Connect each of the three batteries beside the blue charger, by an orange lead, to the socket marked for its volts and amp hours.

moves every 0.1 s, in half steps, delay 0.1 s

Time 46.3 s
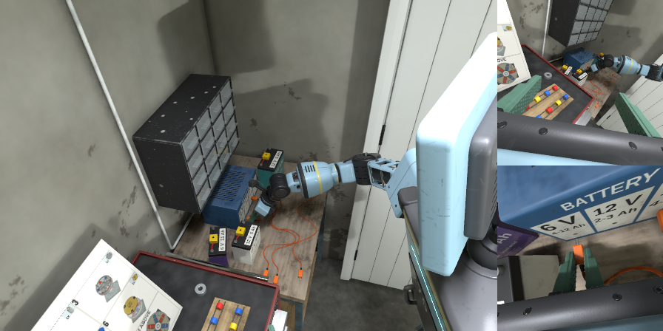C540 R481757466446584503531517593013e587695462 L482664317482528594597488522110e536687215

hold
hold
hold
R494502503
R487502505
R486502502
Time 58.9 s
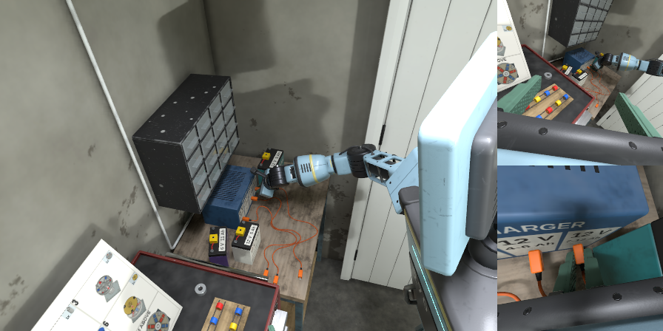C540 R491757509462577551529458586013e583688465 L482664317482528594597488522110e536686215

hold
hold
hold
R502494498
R511478487
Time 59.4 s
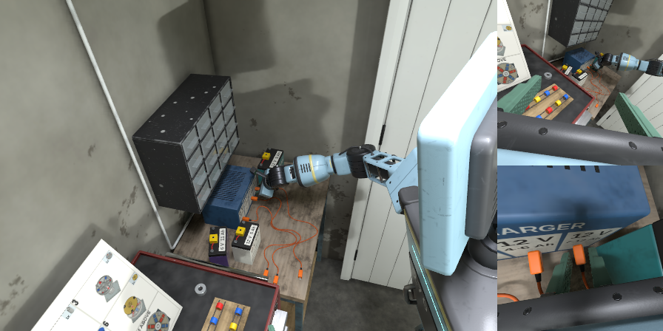C540 R491757509462577551529458586026e583688465 L482664317482528594597488522110e536687215

R519460476
R519444472494506499500
R513436473488512501500
R508440479482520500500
R504446482476526499540
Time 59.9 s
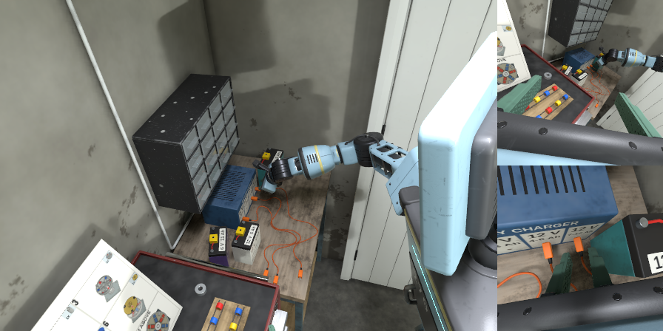C540 R495744503464580549535463586026e588680470 L482664317482528594597488522110e536686215

R500446484472528499540
R498446486474528499540
R493448487474528499540
R489450489474526499528
R485450490474528499500
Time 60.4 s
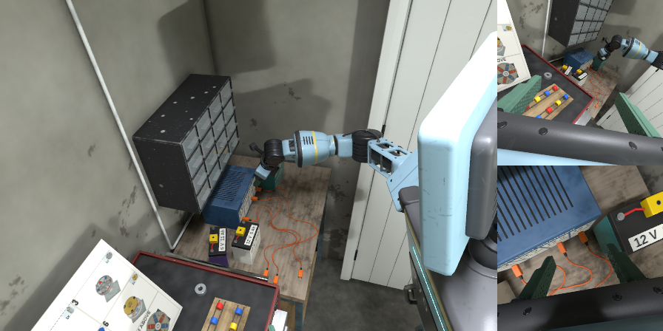C540 R495729499476590535557484580083e585676471 L482664317482528594597488522110e536687215

R481452488474528499500
R476452483476528499500
R472456479476528499500
R474468465474528499500
R479480453474526499500
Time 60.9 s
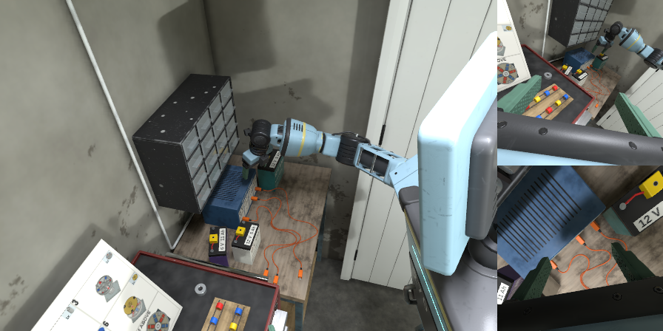C540 R488716494483597517577502564090e573677467 L482664317482528594597488522110e536686215

R486492446476526499500
R492500443476528501500
R497510439476528501500
R498514439474528499500
R502516442474528499500
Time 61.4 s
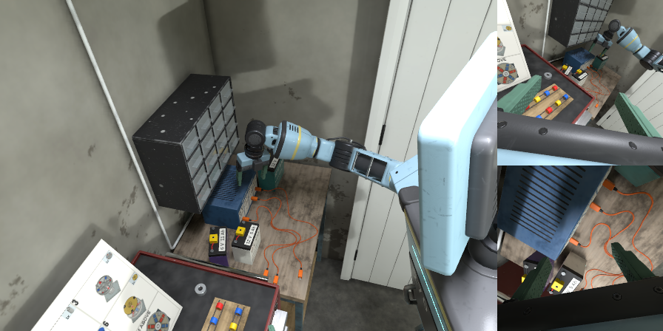C540 R485716478485599498591515539090e567680464 L482664317482528594597488522110e536686215

R502518442474528499500
R502520444474526499500
R502520444474526499500
R500522444474528499500
R498524445474528501500e514538485
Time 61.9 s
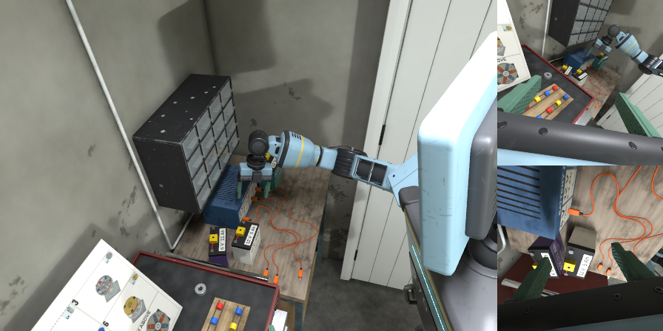C540 R486721462482596478598520509090e569687461 L482664317482528594597488522110e536687215

R495528449476528501500
R493532451476528499500
R487530454474526499500
R482534460476526499500
R481532470482520500500
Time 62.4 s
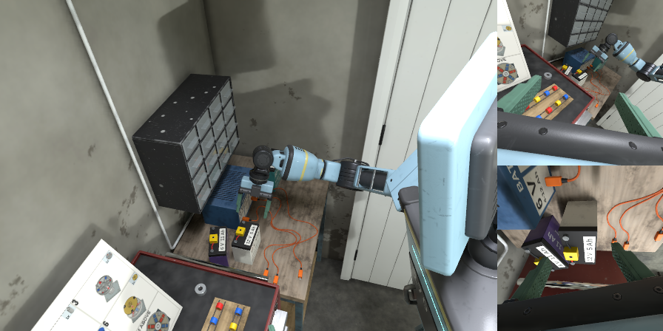C540 R483729448474588461596519478090e572697457 L482664317482528594597488522110e536687215

R482526480488512501500
R489516491
hold
hold
hold
R495510491497500492500
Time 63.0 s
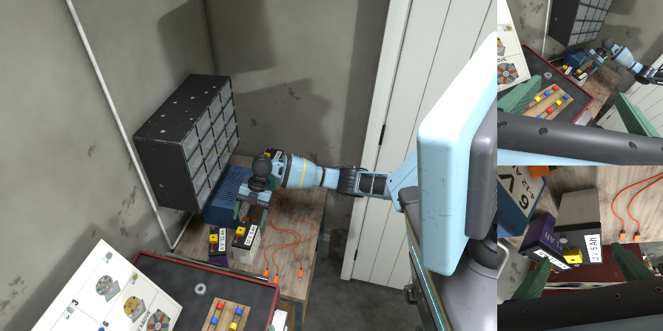C540 R480734444470585457593517469090e571701453 L482664317482528594597488522110e536687215

R490522483494500483500
R486532476492500479500
R487538474494500479500
R489542473495498487500
R489546473498500496500
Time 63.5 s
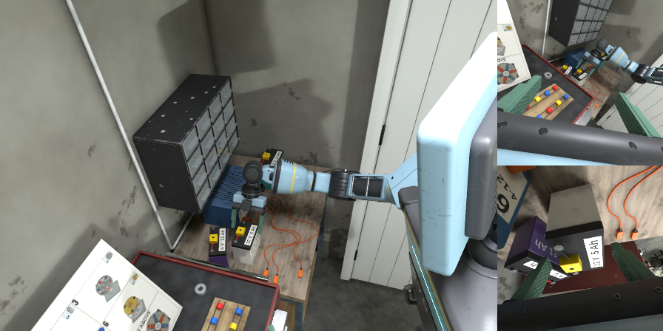C540 R478742439484587453595501468090e561701447 L482664317482528594597488522110e536687215

R491544475
R494536479
R497520490
hold
hold
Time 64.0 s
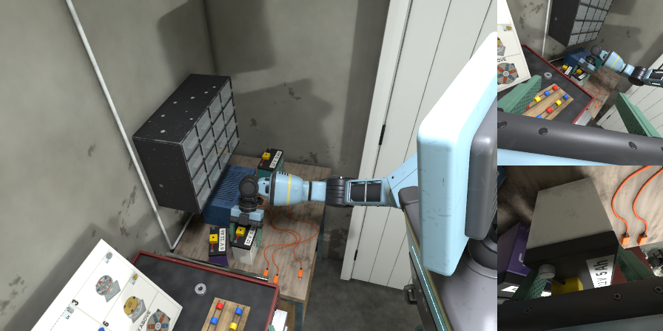C540 R476751434484587452595500468090e560704444 L482664317482528594597488522110e536687215

R500500500500500500460
R500500500500500500460
R500500500500500500460
R498500500500500500460
R498500500500500500490
R498500500500500500490
R498500500500500500490
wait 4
R512500503
